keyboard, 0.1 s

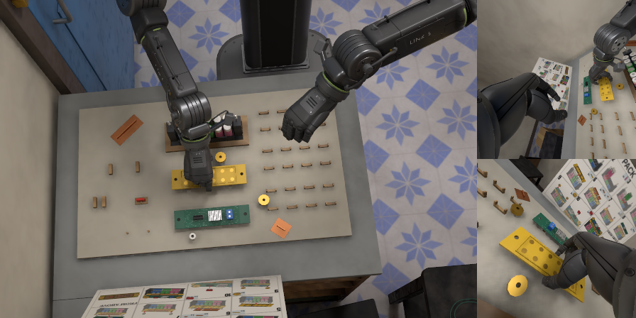R -146 1325 406, 0 100 0, 7 0 -100, 29, tips 12 9 104, 13 65 105, 5 36 57, -8 33 51, -17 33 46. L 53 1082 422, -10 97 -20, 79 20 58, 11, tips 12 -23 105, 13 -56 106, 5 -37 62, -8 -34 55, -18 -33 50. Base. Camera 1364, -5 95 32, 100 6 0

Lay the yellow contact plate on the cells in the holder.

R> a1 r1 x15 middle 0 0 -1 ring 0 0 -2 little 0 0 -1
